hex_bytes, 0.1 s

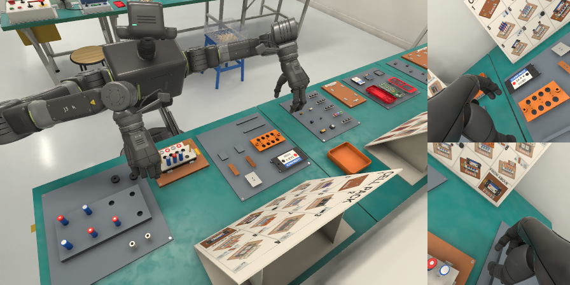R -143 546 367, -1 100 0, 51 1 -86, 10, tips 15 28 124, 15 65 126, 6 43 74, -10 40 66, -22 39 59. L 273 491 632, 0 100 0, -51 0 86, 73, tips 15 -3 124, 24 -91 125, 6 -91 125, -10 -41 66, -21 -39 60. Base. Camera 639, 4 75 66, 100 -5 0

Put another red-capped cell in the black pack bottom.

6F787780B7FA80C7FFE2A8008008008008008008008008008008008008008008008008008008008008003B9800800800800800800800800800800800800800800800800800800
